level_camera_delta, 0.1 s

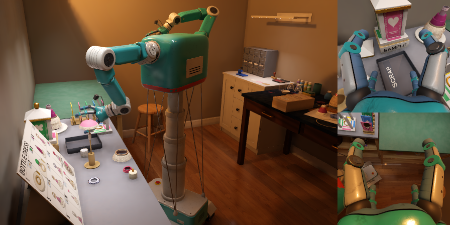R -100 200 1989, -67 73 -12, 20 34 92, 126, tips 0 -73 123, 72 0 123, 0 72 123, -72 0 123. L -415 513 1288, -93 36 -3, -28 -66 70, 118, tips 0 66 123, 65 0 123, 0 -65 123, -65 0 123. Base. Camera 664, 0 34 94, 100 -1 0

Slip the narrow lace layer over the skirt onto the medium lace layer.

R500500500 L556514468501487487501t500500500i500500500m500499500r500500500 B500500500
